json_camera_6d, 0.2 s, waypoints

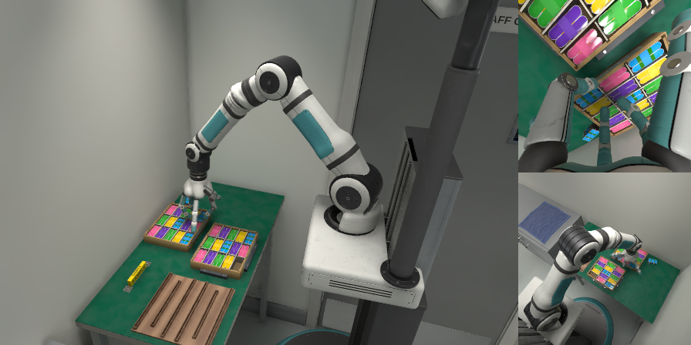R -219 148 1407, -8 88 46, -95 -20 23, 43, tips 0 -29 147, 112 -37 129, 18 24 147, -17 24 147, -111 -36 131. Base. Camera 917, 4 -86 -51
{"arm": {"position": [-0.219, 0.148, 1.407], "rotation": [-0.298, 0.424, -0.855, -0.952, -0.203, 0.231], "gripper": 0.043, "thumb": [0.000, -0.029, 0.147], "index": [0.112, -0.037, 0.129], "middle": [0.018, 0.024, 0.147], "ring": [-0.017, 0.024, 0.147], "little": [-0.111, -0.036, 0.131]}, "base": [0.000, 0.000, 0.000]}

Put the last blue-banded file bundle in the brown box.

{"arm": {"position": [-0.242, 0.121, 1.450], "rotation": [-0.288, 0.425, -0.858, -0.953, -0.215, 0.214], "gripper": 0.043, "thumb": [0.000, -0.030, 0.147], "index": [0.113, -0.037, 0.130], "middle": [0.018, 0.024, 0.147], "ring": [-0.018, 0.024, 0.146], "little": [-0.113, -0.036, 0.129]}, "base": [0.000, 0.000, 0.000]}
